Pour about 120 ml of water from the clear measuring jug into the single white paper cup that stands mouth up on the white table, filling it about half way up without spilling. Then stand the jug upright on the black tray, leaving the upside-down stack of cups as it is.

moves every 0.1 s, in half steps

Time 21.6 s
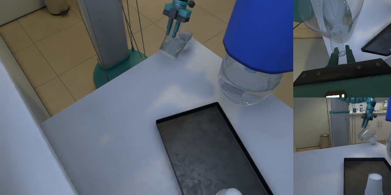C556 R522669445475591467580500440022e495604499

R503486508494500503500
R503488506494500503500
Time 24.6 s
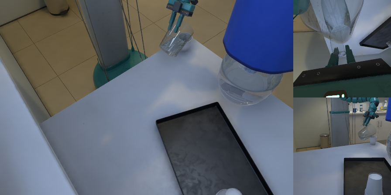C556 R524665448467584457580500440022e498603503

hold
hold
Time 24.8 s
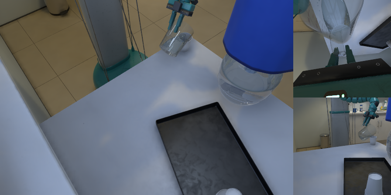C556 R524664448467583456580500440022e498603503

R500496502
R498498500502500498500
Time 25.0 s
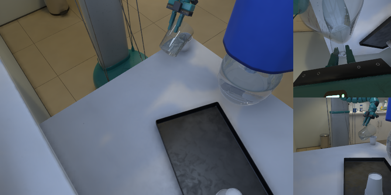C556 R524664448467583456580500440022e498603503

R496504498504500496500
R493512493508500495500
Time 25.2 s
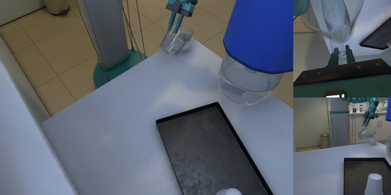C556 R524665448468585457580500440022e498603503

R491516489513500491500
R489520487517500487500
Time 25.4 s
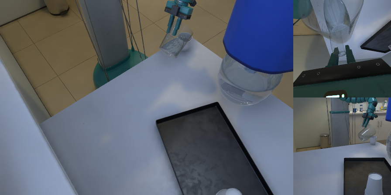C556 R523668446472589463580500440022e496604501

R487524483519500486500
R483528483521500484500
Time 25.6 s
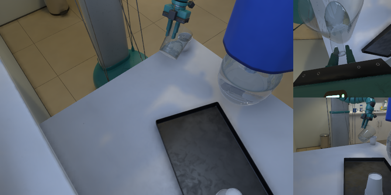C556 R522671444478593470580500440022e494604499

R481526482526500482500
R483512483526500480500
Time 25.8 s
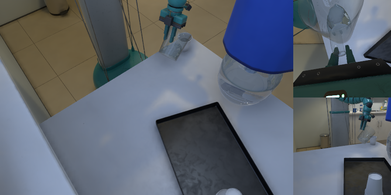C556 R519674442484597480580501439022e492605495

R488496479526500480500
R491494483524504480500e488482455
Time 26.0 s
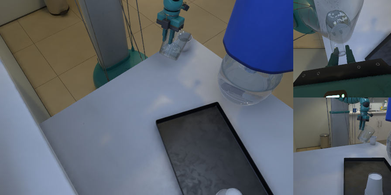C556 R518674440492599490580500439022e490604491

R498494482522510480500
R507494485520516480500
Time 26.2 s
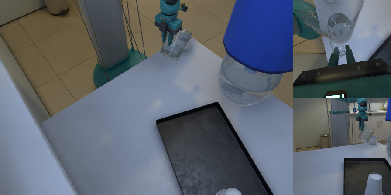C556 R518674439497600496578500437022e488602486

R512496481518520481500
R514496479517524483500
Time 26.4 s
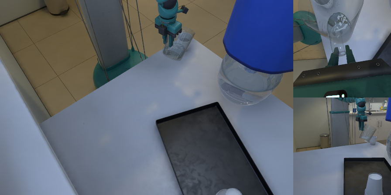C556 R520674436505600504571499430022e487602481

R514494477517524483500
R512492477515524483500
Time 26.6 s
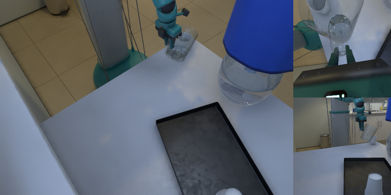C556 R521673433512599509564500424022e486601475

R510492477511524483500e481510462
R508492479509522487500e483512468
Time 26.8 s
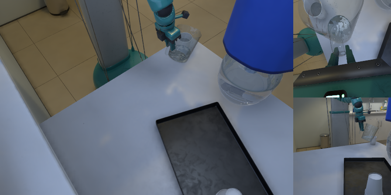C556 R523673430519598512557499418022e484602471

R506492482507518491500
R503494488505514492500
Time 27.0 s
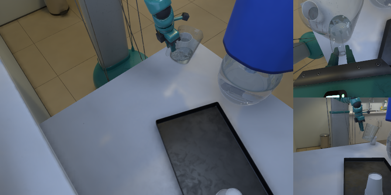C556 R523672428522597513552499415022e483603468

R503494492504508494500
hold
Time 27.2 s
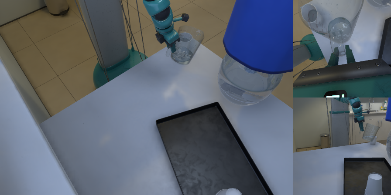C556 R523672427523596513550500413022e482603467

hold
R500496502500502498500
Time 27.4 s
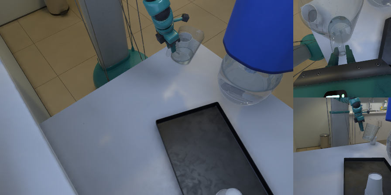C556 R523672427523596513550500413022e482603466

hold
R500496502500500496500
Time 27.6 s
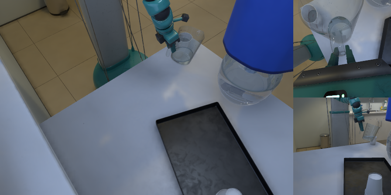C556 R523672427524596513549500413022e482603467

R500496500502502496500
R500496496504504494500
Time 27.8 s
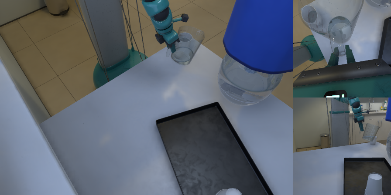C556 R523672426525596514549500413022e481603466

R503496488505508490500
R504494482505514486500
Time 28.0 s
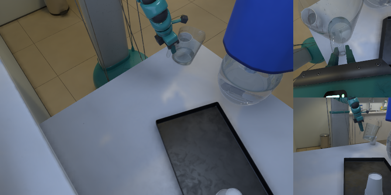C556 R523672425528595514547500412022e480603465

R500492474507520485500
R499490466507524485500
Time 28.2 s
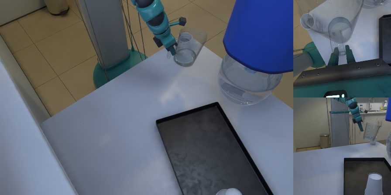C556 R524671421535592515538500408022e478604463

R498490458505528486500
R496490453505532486500
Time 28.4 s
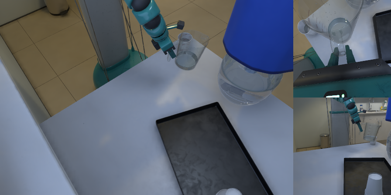C556 R523671416541591512528500404022e476604460

R494490451503536488500
R494490449503536492500
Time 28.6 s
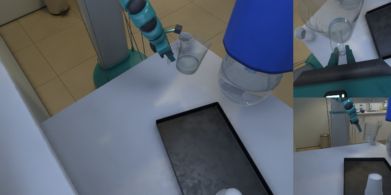C556 R523670412544589508518501402022e474605458

R497492446501536494500
R497492440498536496500
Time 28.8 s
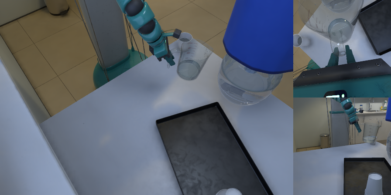C556 R522670405547588501501501400022e473605456

R499494440499534494500
R504494434499534492500
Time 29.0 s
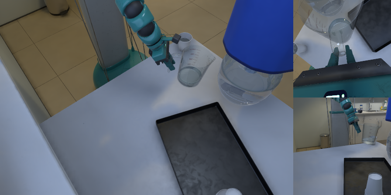C556 R523670398548588495488500401022e472605453

R504496432499534492500
R504494426497536490500
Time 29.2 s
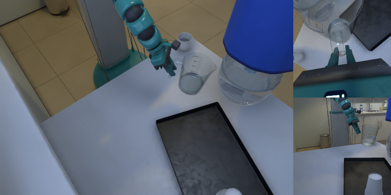C556 R523670390548587488475500403022e470605449

R504494428497534490500
R498496428497534492500
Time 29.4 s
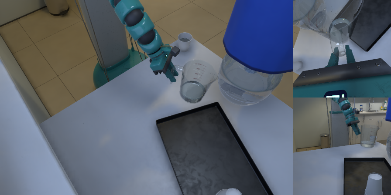C556 R524671382549585481463501407022e468605445

R496494427497536492500
R496490427497536492500
